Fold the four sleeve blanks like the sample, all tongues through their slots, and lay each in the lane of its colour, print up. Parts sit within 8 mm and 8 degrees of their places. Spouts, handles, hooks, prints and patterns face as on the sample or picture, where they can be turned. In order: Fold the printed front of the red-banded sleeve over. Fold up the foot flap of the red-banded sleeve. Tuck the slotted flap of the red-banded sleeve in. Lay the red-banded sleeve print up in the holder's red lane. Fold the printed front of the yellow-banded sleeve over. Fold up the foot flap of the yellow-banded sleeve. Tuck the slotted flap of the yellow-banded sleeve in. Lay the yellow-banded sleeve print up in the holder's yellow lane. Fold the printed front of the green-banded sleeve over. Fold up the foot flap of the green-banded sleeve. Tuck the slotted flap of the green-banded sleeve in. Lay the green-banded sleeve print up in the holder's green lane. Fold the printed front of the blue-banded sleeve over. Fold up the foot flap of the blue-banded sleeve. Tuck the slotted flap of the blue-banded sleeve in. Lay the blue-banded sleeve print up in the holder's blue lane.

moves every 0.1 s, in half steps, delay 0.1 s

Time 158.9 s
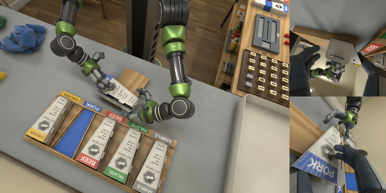C564 R475650330570529434479420443036t500446646i512499640m488500640e437590438 L500656317445557561437520425090t500555645i512448646m488447647e534592376

L463496540459504485500t500498500
L464498537459498485500
L466500534460494487500
L469500530465494488500
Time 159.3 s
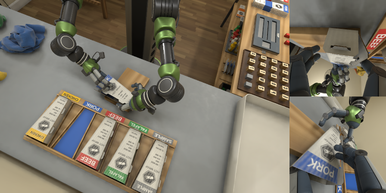C564 R475650330570528434479420444036t500446646i512499640m488500640e437590438 L494656322453576546437508423090t500555645i512448646m488447647e530601394

L480500521475496494500
hold
hold
L498500501500500500500t500498501
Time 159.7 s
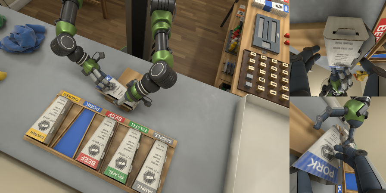C564 R475650330570528434479420444036t500446646i512499640m488500640e437590438 L491656325456583534439500421090t500554645i512448646m488447647e528604406

hold
Li500505500m500504500
L499498503t500500499i500512500m500512500
L498496504t500501500i500512500
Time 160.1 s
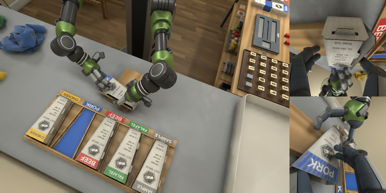C564 R475650330570528434479420444036t500446646i512499640m488500640e437590438 L490656325456583534439500421087t500554646i512449646m488449647e528604406

L497494502500502500500i500512500m500512500
L497494502t500498500i500500501m500499500
L496494500t500492500i500501500m500501500
L497494502500502500500t500484500i500505499m500505499
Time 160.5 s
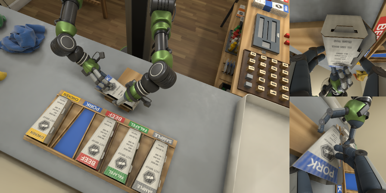C564 R475650330570528434479420444036t500446646i512499640m488500640e437590438 L490656325456583535438500421078t500554646i512459647m488459647e528604406

Lt500478499i500513498m500513498
Lt500481499
R500502504 L499498503t500478497i500516498m500516498
R500498504 Lt500479496i500517497m500517497
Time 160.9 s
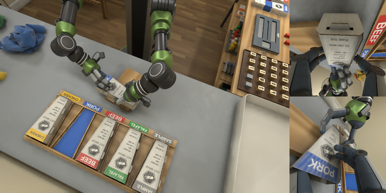C564 R475650330570528434479420444036t500446646i512499640m488500640e437590438 L490656325456583535438500422062t500543646i512464646m488464646e528604406

R500496504 Li500517497
hold
Li500517497
hold
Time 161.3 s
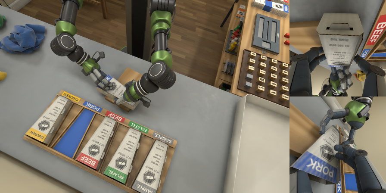C564 R475650330570528434479420444038t500444645i512499640m488500640e437590438 L490656325457583535438501422060t500542645i512465646m488464646e528604405

hold
R497496506 L499494503
R490490511 L499490503
R477482520 L499482503
R462478529 L501476502
R447470540 L501470502
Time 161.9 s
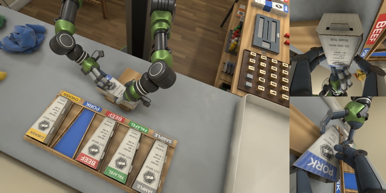C564 R474648331570528434480420444041t500441645i512499640m488500640e436592440 L490654325456583535438500422060t500542645i512465646m488464646e528604406

R437464546 L499468503
R437458546 L499462503
R446462546 L498460501497502499500
R469492550504500500500 L497460495490516492500
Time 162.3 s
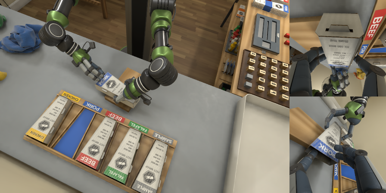C564 R464643337569529434480420444044t500438645i512499640m488500640e433596449 L490649325456583535438500422060t500542645i512465646m488464646e528604406

R489528557508500498500 L494462485480534482500
R505548555511500498500 L490464478470552473500
R507548547508500498500 L483466475465562467500
R505530532506500499500 L477466476462568467500
